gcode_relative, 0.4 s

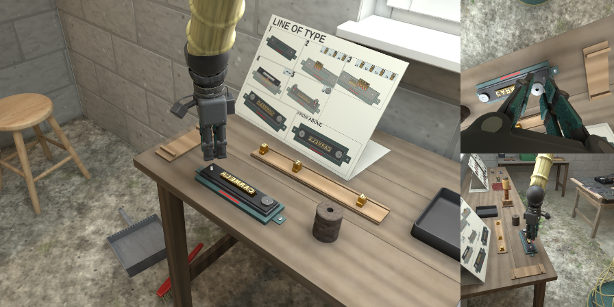R 705 -263 862, 4 -1 -100, 63 77 2, 22. Base. Camera 150 -764 1416, 62 50 -61, 63 -77 0

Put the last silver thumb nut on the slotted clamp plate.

G91 G1 X-4.6 Y20.7 Z-31.3 A0.2 B2.0 C8.7 S0.4
